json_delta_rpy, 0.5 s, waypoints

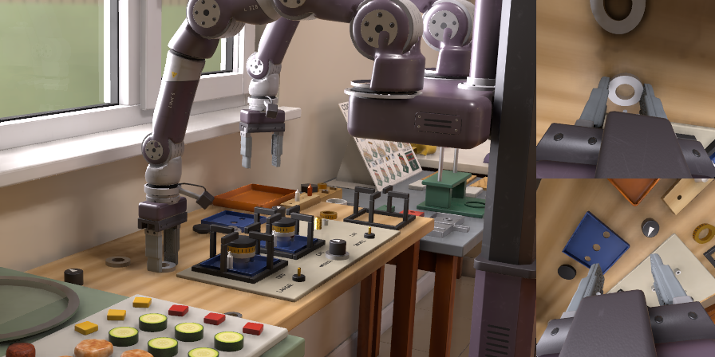R 494 -192 142, -1 0 -100, -61 -79 0, 65. L 470 240 14, -1 0 -100, -1 -100 0, 43. Base. Camera -432 1540 514, 45 -87 -21, -88 -47 3

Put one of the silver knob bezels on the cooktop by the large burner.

{"right": {"position": {"x": 0.0, "y": 0.2, "z": 0.0}}, "left": {"position": {"x": -30.6, "y": -7.9, "z": 74.3}, "rotation": {"roll": 0.0, "pitch": -0.2, "yaw": -0.5}, "grip": 0.36}}
